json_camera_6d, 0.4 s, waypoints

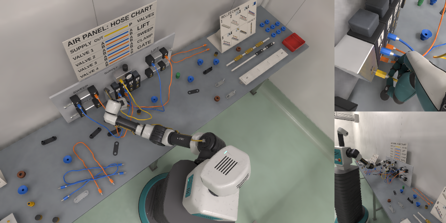R -335 -45 1498, -53 19 83, 73 -39 56, 0, tips 17 37 106, 19 53 108, 7 45 62, -10 43 55, -22 42 51. Base. Camera 2301, 11 -42 -90
{"arm": {"position": [-0.335, -0.045, 1.498], "rotation": [-0.432, -0.899, -0.067, 0.730, -0.392, 0.560], "gripper": 0.000, "thumb": [0.017, 0.037, 0.106], "index": [0.019, 0.053, 0.108], "middle": [0.007, 0.045, 0.062], "ring": [-0.010, 0.043, 0.055], "little": [-0.022, 0.042, 0.051]}, "base": [0.000, 0.000, 0.000]}

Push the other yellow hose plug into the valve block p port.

{"arm": {"position": [-0.341, -0.055, 1.501], "rotation": [-0.430, -0.900, -0.067, 0.728, -0.390, 0.564], "gripper": 0.000, "thumb": [0.019, 0.050, 0.099], "index": [0.022, 0.041, 0.100], "middle": [0.007, 0.045, 0.062], "ring": [-0.010, 0.044, 0.055], "little": [-0.021, 0.042, 0.051]}, "base": [0.000, 0.000, 0.000]}
